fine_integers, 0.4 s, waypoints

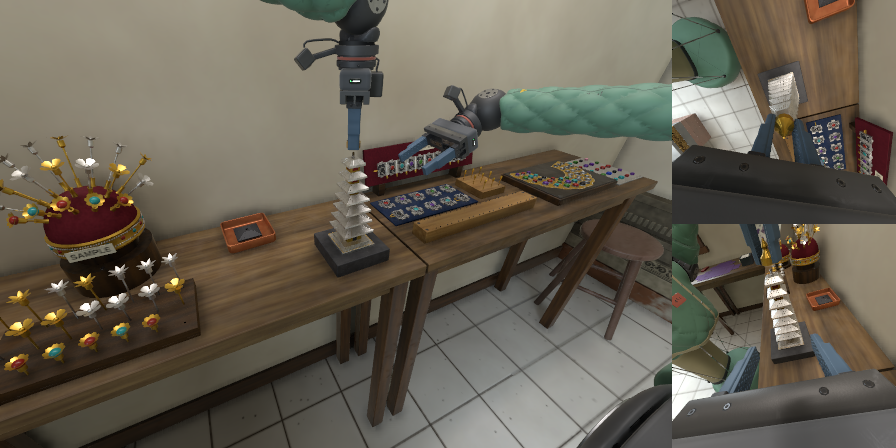R 616 -457 998, -1 91 -43, 100 1 0, 72. L 614 -301 1067, 0 0 -100, 87 -48 0, 25. Camera 140 -45 1238, 76 -35 -55, -42 -91 0
61563,-45693,99762,-15144,-15302,-9581,7220,61370,-30075,106666,-27046,-15939,29,2458

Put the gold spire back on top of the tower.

61572,-45694,99759,-15113,-15261,-9649,7220,61339,-30085,106351,-27073,-15953,22,0
